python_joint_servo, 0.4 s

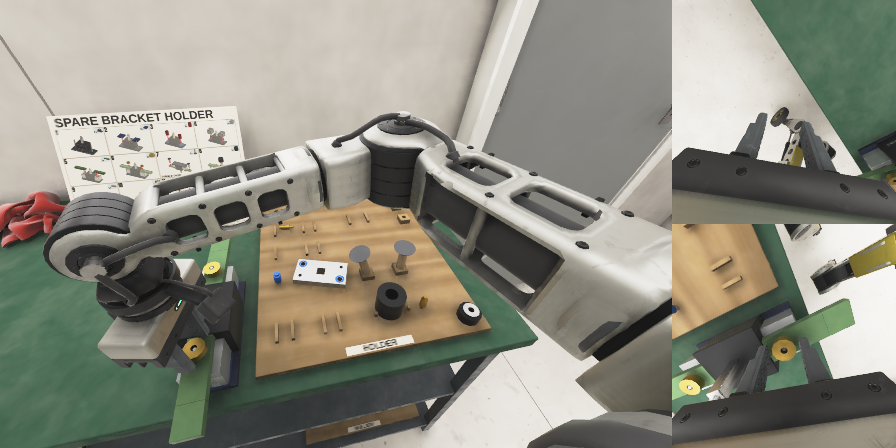R joints 89 -3 -94 91 -91 86 -155, 342 102 899, 0 0 -100, -94 35 0, 39. L joints 131 102 -114 120 -88 108 52, 287 443 979, 0 0 -100, 53 -85 0, 44. Torso joints 377. Base. Head -20 40. Camera 120 -29 1260, 72 -26 -65, -34 -94 0
right.servo_j([1.560, -0.057, -1.637, 1.594, -1.580, 1.509, -2.707])
right.gripper.move(0.039)
left.servo_j([2.294, 1.773, -1.993, 2.087, -1.542, 1.891, 0.911])
left.gripper.move(0.044)
torso.move(0.377)
base.move(0.000, 0.000, 0.000)
head.move(-0.350, 0.701)

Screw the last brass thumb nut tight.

right.servo_j([1.561, -0.057, -1.638, 1.594, -1.580, 1.508, -2.858])
